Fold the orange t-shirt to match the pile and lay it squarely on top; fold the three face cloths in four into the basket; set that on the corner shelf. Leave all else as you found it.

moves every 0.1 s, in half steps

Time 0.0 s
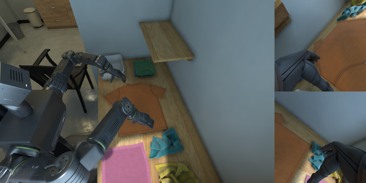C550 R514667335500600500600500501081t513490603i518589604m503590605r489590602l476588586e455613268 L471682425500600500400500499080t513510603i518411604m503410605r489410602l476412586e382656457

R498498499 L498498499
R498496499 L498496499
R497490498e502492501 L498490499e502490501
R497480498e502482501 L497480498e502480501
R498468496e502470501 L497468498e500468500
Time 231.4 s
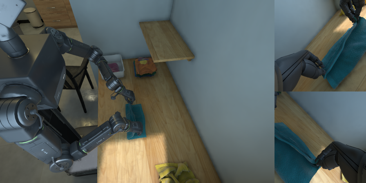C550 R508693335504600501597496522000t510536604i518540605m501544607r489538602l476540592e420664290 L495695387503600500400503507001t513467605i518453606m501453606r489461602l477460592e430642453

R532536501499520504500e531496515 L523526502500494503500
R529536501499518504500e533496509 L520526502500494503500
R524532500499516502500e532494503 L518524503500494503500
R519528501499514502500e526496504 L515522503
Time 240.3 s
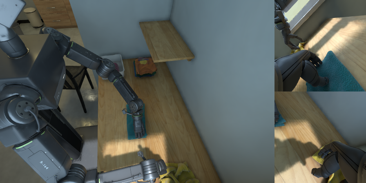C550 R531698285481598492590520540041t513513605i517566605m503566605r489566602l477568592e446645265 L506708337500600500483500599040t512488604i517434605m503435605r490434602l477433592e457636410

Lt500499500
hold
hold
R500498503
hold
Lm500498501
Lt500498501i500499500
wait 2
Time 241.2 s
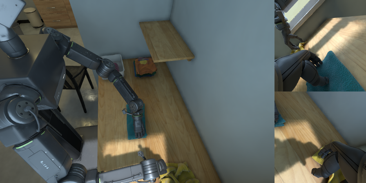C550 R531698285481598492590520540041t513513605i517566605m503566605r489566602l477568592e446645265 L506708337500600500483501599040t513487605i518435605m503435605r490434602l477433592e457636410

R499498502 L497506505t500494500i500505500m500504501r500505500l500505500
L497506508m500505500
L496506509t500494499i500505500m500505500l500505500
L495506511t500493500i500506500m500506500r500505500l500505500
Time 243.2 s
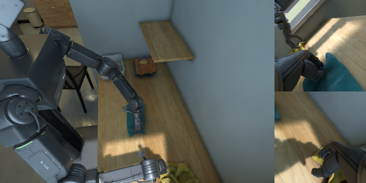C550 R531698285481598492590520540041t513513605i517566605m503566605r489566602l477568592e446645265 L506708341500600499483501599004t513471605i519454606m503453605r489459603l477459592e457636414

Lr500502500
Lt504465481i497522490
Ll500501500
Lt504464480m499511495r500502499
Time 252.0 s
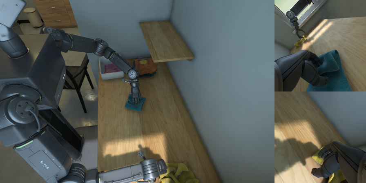C550 R531698285481598492590520540041t513513605i517566605m503566605r489566602l477568592e446645265 L501703398500600499483501599040t513487605i517435605m503434606r489434602l477432592e441630455

L497464515m501501499r501500500
L496462509
L497466508i500499500m501499500
L497470505
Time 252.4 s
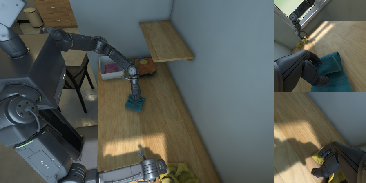C550 R531698285481598492590520540041t513513605i517566605m503566605r489566602l477568592e446645265 L501696400500600499483501599040t513487605i517435605m504435605r490434602l477432592e440627459

L498478503
L499486502
hold
hold
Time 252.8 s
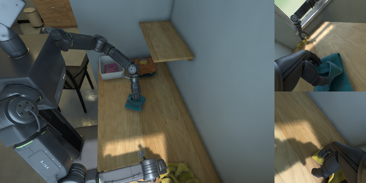C550 R531698285481598492590520539041t513513605i517566605m503566605r489566602l477568592e446645265 L501694400500600499483500599040t513487605i517434605m504434605r490434602l477432592e440626460

hold
hold
hold
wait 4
R497500500 L497498498501502498500t500505500i500495500m500494500r500494500l500494500
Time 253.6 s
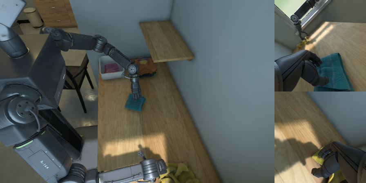C550 R531698285481598492590520539041t513513605i517566605m503566605r489566602l477568592e446645265 L501694400500600499483500599040t513487605i517434605m504434605r490434602l477432592e440626460

R497502500 L497500493501506498500t500506500i500494500
R497506500 L498500489500512500500e515498489
R498510499 L499500487500518500500
R498514499 L500502486500522500500
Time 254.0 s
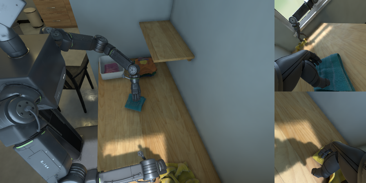C550 R531699285481598492590520540041t513513605i517566605m503566605r489566602l477568592e446645265 L501694399500600500489500599051t513493605i517428605m504429605r490428602l477426592e442625458

R500516500 L500504483500524500500
R499516502 L501508481500526500500
R498516499 L500508483500526500500
R498516499 L499510484500526500500
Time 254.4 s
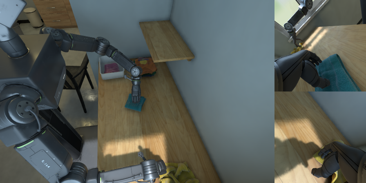C550 R531702285481598492590520540041t513513605i517566605m503566605r489566602l477568592e446646267 L502695396500600500504500600052t513493605i517428605m504428605r490428602l477426592e445627454

R498516499 L497514483500526500500
R497514500 L499518484500524500500
R497516500 L498522486500520500500
R497514500 L499534487500516500500
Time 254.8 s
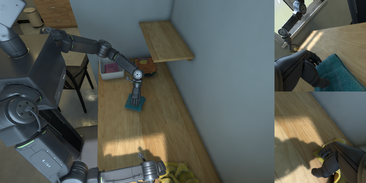C550 R531705285481598492590520540041t513513605i517566605m503566605r489566602l477568592e446646267 L502698393500600500519500598052t513493605i517428605m504428605r490428602l477426592e448629449

R498512499 L497544490500510500500
R498510499 L497544493501506498500
L498534496501504498500
R497504500 L498520496
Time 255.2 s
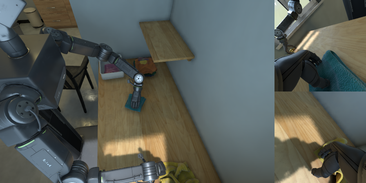C550 R531707285481598492590520540040t513513605i517565605m503565605r489566602l477568592e447647268 L502706391500600500524500597052t513493605i517428605m504429605r490428602l477426592e450632443

Li501500500
hold
R497504500499500502500m501500500 Lm499498500
Lt499499500
Ri501501500 L497504500t499497500i500503500m500502500r500503500l500502500
R495504504 Lt499495500i500505500m500504501r500505500l500504500
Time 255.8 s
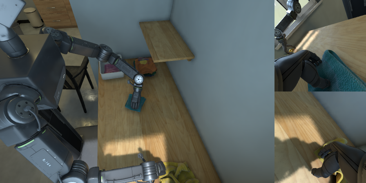C550 R531707285482598492590520539040t513513605i518565605m504565605r490566602l477568592e447647268 L502706391500600500525500597051t513494605i517430605m503430605r490429602l477428592e450632442

R494502508m500501501 Li500505500m500505501r500505500l500504500
R493502517i500502501 Lt500495500i500505500m500505500r500505500l500504500
R491502523 Li500505500m500505500r500505500l500504500
R488504531 Lt500495500i500505500m500505500r500505500l500504500
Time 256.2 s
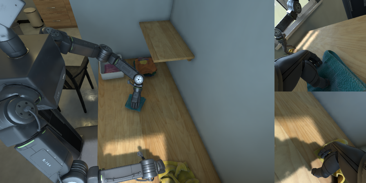C550 R531707288482598492590520539040t513513605i518565606m504565605r490566602l477568592e446647269 L502706391500600500525500597044t513492605i517435605m504436605r490435602l477433592e450632442

R486504537m500502500 Li500505500m500505500r500505500l500504500
R485504541499502502500 Lt500495500i500505500m500505500r500505500l500504500
R484504543 Lt500495500i500505500m500505500r500505500l500504500
R484504543i501503500 Lt500494500i501505500m500505500r500505500l500504500
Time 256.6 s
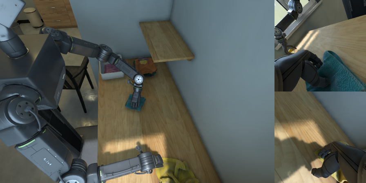C550 R529707294482598492590520538040t513513605i517565606m504566605r490566602l477568592e445649270 L502706391500600500525500597037t512490605i517440605m504441605r490441602l477439592e450632442

R484504543m500502501 Li501505500m500505500r500505500l500504500
R485504546 Lt500494500i500505500m500505500r500506500l500505500
R485504546502502501500 Lt500494500i500505500m500505500r500506500l500505500
R483504544 Lt500493500i500506500m500505500r500506500l500505500
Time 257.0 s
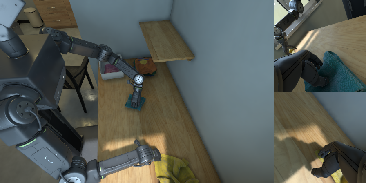C550 R527707302482598492590520538041t513513605i518566605m503566605r489566602l477568592e444651273 L502706391500600500525500597030t512488605i517445606m504446605r490447603l477444592e450632442

R484504543 Lt501493500i500506500m500505500r500506500l500506500
R484504543 Lt501492500i500506500m500505500r500506499l500506500
R486504544i500502500 Lt501496499i500507499m500505500r500507499l500506500
R484504543499500502500 Li500508499m500505500r500506499l500506500
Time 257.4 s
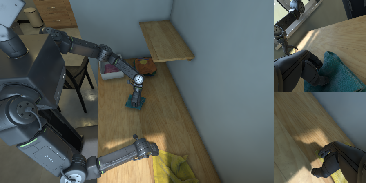C550 R525707309482598492591520537041t513513605i518566605m503566605r490566602l477568592e443653275 L502706391500600500525500597024t512487605i518450606m504451606r490454602l476452592e450632442

R485504541499502502500 Li500508499m500506499r500505500l500506500
R486504537 Li500507500m500506500r500505500l501506500
R488504531 Li500508499m500506500r500505500l501506500
R490504525i501501500 Li500502499m500506499r500505499
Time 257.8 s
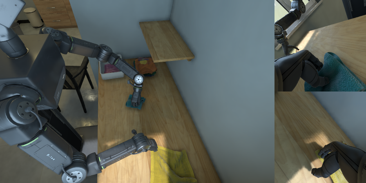C550 R523707314482598492591520536041t513513605i517566605m503566605r489566602l477568592e442654278 L502706391500600500525500597020t512489604i518455606m504456607r489459603l477459592e450632442

R490504520 Lt501489499i500506498m500503498
Lt502473495i499513495m500507496
Lt504461488i498518491m501510494
Ri500501500m500501500 Lt505458484i497520489m501512494
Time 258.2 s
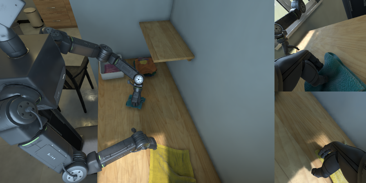C550 R522707316482598492591520536041t513513605i518566605m503566605r490566602l477568592e442655279 L502706391500600500525500597012t512484604i519459605m505458605r489461602l477461592e450632442

Lt505459484i495520489m500512495
hold
Li497522488m500512494
R496504502m500501501 Lt506459483m500513494
R495504507 L497498500499496502500
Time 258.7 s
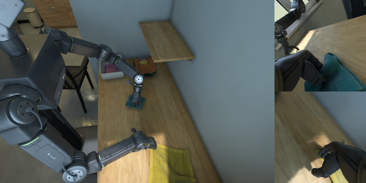C550 R522707317482598492591520536041t513513605i518566605m503566605r489566602l477568592e442655279 L502706391500600500525500597011t511483605i518459605m504460606r489460602l477461592e450632442

R496504512i500500501 L496488502500494500500
R494504518 L495474504500492500500t506458482
R493504524m501502501 L495460507500488500500e493478534
R491504533499498502500 L493448510499486502500e491472540
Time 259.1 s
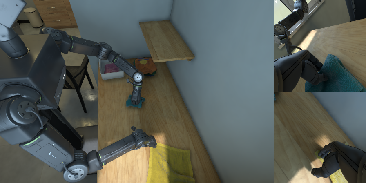C550 R522707320482598492591520536039t513513605i517564606m503565605r489566602l477568592e442655280 L501701392500600500519500598010t511481605i518459605m504459607r489460603l477461592e449631446

R489504539i501502500 L492442511499482502500
R489504546 L491444513499478502500
R489504549500498503500i501503500m500503501 L491450513498474499500
R489502553502496501500m500503500 L491456516498472499500
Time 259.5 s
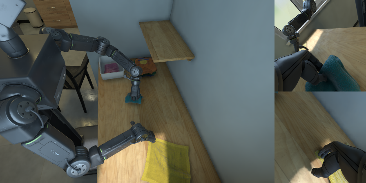C550 R521707327481598492591520537040t513513605i518565605m504565605r489566602l477568592e443656284 L500692394500600500506500600010t510481605i518459605m504459607r489460603l477461592e446626454

R489502553 L493460517498470499500
R489504553m500503500 L492462519499470502500
R487504552499498502500 L492464519499470502500
R487502552499496502500i500502500 L490466520498470499500
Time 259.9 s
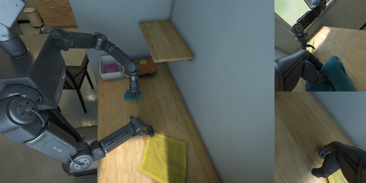C550 R520707336482598492590520539041t513513605i518566605m503566605r489566602l477568592e444657290 L499686397500600499488501599010t509481604i518459605m504459607r489460603l477461592e441622461

R489502553m500502501 L490468520498470499500
R489502553 L490470520498470499500
R490502552502498501500 L491472523499470502500
R489502553e516494522 L491476523499470502500e476476527
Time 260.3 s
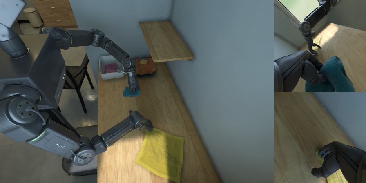C550 R518707346482598491589520540041t513513605i518566605m503566605r489566602l477568592e445657295 L497680401501600498470502595009t507481604i518459605m504459607r489459603l477461592e436619467

R489502553500498500500e524488515 L491478526500470500500
R490502552500496500500e529486511 L491482526498468499500
R488502551e530486514 L491484526498468499500t510459483
R491502547e528484513 L491488526497472500500r501503499
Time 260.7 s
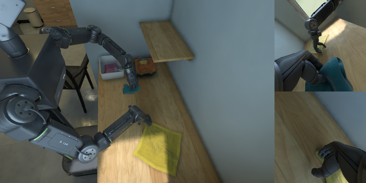C550 R517707354482598491589520541041t513513605i518566605m503566605r490566602l477568592e449655297 L496678405502600498455503589009t506481604i518460605m504459607r489459603l477461592e431615472

R490502545e528484513 L493490524499474502500
R490502537500498503500i501500500m501501501e525486513 L495492521500478500500
R492502531e521488512 L496494517500480500500
R493502524e516490512 L496496512500486500500
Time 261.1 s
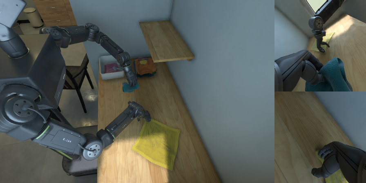C550 R516707361482598491588521542040t513513605i518566605m504565606r490566602l477568592e453653299 L495676410502600497442504581009t505481604i518460605m504458607r489458604l477461592e427614475

R494502518m500502500e514490508 L496498509500488500500
L497500505r502508496
hold
Ri499500501
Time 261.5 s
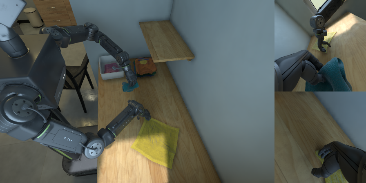C550 R516707363481598491588521542040t513513605i518566605m504565605r490566602l477568592e455652300 L495676411502600497439504579009t505481604i518460605m504459607r489459603l477461592e425613475

L498498499
hold
Ri500501500
hold
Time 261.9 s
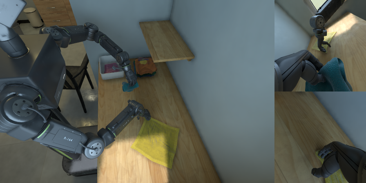C550 R516707363481598491588521542040t513513605i517565606m504566605r489566602l477568592e455652300 L495676411502600497439504579009t505481604i518460605m504459607r489460603l477461592e425613475

Ri500501499
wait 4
Rm499502501 L498498496
L497496493502496501500e497510498
Ri500500501 L496494492503494502500e493520495
